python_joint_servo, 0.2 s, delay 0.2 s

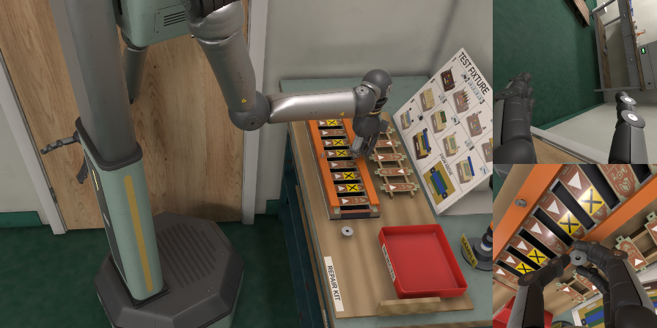R joints 11 0 22 85 -40 -97 -5, 501 -331 853, -1 -1 -100, 92 39 -1, 22, tips 0 -16 143, 23 8 143, 0 24 147, -23 8 143. L joints 5 -6 120 33 58 4 -150, -218 254 655, -87 -17 -47, -50 39 77, 126, tips 0 76 145, 23 -74 147, 0 -74 147, -23 -74 147. Torso joints 903. Base. Camera -353 -1021 1845, 39 58 -71, 85 -53 3
right.servo_j([0.192, 0.006, 0.383, 1.483, -0.691, -1.692, -0.092])
right.gripper.move(0.022)
right.move_thumb(0.000, -0.016, 0.143)
right.move_index(0.023, 0.008, 0.143)
right.move_middle(0.000, 0.024, 0.147)
right.move_ring(-0.023, 0.008, 0.143)
left.servo_j([0.096, -0.100, 2.099, 0.577, 1.019, 0.071, -2.623])
left.gripper.move(0.126)
left.move_thumb(0.000, 0.076, 0.145)
left.move_index(0.023, -0.074, 0.147)
left.move_middle(0.000, -0.074, 0.147)
left.move_ring(-0.023, -0.074, 0.147)
torso.move(0.903)
base.move(0.000, 0.000, 0.000)

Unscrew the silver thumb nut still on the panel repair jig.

right.servo_j([0.269, 0.014, 0.474, 1.381, -1.098, -1.703, -0.692])
right.gripper.move(0.007)
right.move_thumb(0.000, -0.001, 0.137)
right.move_middle(0.000, 0.003, 0.141)
left.servo_j([0.097, -0.102, 2.098, 0.580, 1.020, 0.070, -2.624])
base.move(0.000, 0.000, 0.001)
